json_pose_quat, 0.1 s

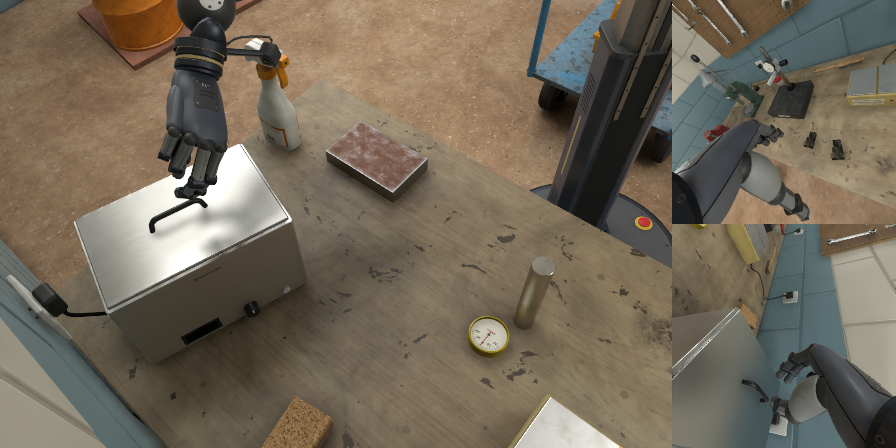R 366 -840 253, 31 -57 -76, 91 40 8, 26, tips 15 26 124, 24 67 126, 6 67 125, -10 40 66, -21 39 60. L 542 -31 338, 0 0 -100, -100 0 0, 96, tips 15 12 123, 21 -106 124, 4 -106 125, -13 -107 122, -28 -104 102. Camera 872 -608 827, -58 -5 -81, 4 99 -9
{"right": {"position": [0.366, -0.840, 0.253], "rotation": [0.309, 0.526, 0.776, -0.157], "gripper": 0.026, "thumb": [0.015, 0.026, 0.124], "index": [0.024, 0.067, 0.126], "middle": [0.006, 0.067, 0.125], "ring": [-0.010, 0.040, 0.066], "little": [-0.021, 0.039, 0.060]}, "left": {"position": [0.542, -0.031, 0.338], "rotation": [0.000, 0.708, -0.707, 0.000], "gripper": 0.096, "thumb": [0.015, 0.012, 0.123], "index": [0.021, -0.106, 0.124], "middle": [0.004, -0.106, 0.125], "ring": [-0.013, -0.107, 0.122], "little": [-0.028, -0.104, 0.102]}}

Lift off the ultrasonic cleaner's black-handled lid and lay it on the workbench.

{"right": {"position": [0.367, -0.845, 0.245], "rotation": [0.309, 0.527, 0.776, -0.158], "ring": [-0.011, 0.040, 0.066]}}
